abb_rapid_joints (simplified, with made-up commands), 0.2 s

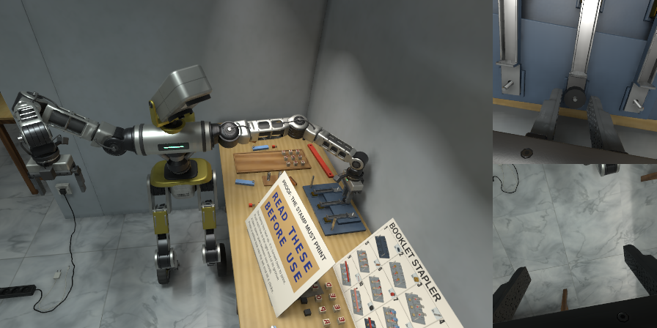R joints 3 124 20 112 130 -96 29, 317 -340 324, 0 0 -100, 0 100 0, 110. L joints 57 97 -77 53 105 -77 42, 222 733 63, 0 0 -100, -100 5 0, 31. Torso joints 366. Base. Camera 1097 106 1009, -77 14 -63, 16 99 4
T_ROB_R: MoveAbsJ [2.6,123.7,20.2,111.7,129.8,-95.8,29.2], v10, fine, tool0;
T_ROB_R: g_MoveTo 110.0;
T_ROB_L: MoveAbsJ [57.1,97.2,-77.1,53.2,105.4,-76.7,42.1], v10, fine, tool0;
T_ROB_L: g_MoveTo 30.9;
Set_torso [365.6];
Set_base [0.0,0.0,0.0];

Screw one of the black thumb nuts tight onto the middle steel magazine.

T_ROB_L: MoveAbsJ [55.6,97.1,-76.6,53.1,106.1,-76.0,66.4], v30, fine, tool0;
